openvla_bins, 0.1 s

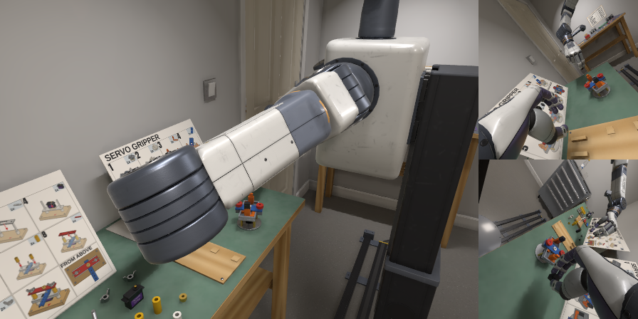R 64 58 1069, -23 86 46, -33 38 -87, 6, tips 15 35 124, 23 57 125, 6 55 125, -10 42 56, -22 41 51. L -140 120 824, 10 69 72, -21 72 -66, 30, tips 15 -24 125, 23 -69 126, 7 -69 125, -10 -41 66, -21 -39 60. Base. Camera 596, -1 -92 -39

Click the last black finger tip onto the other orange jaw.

124 130 115 128 120 124 0 128 128 128 128 128 128 128 128 128 128 128 128 128 128 128 128 128 128 128 128 128 79 128 128 128 128 128 128 128 128 128 128 128 128 128 128 128 128 128 128
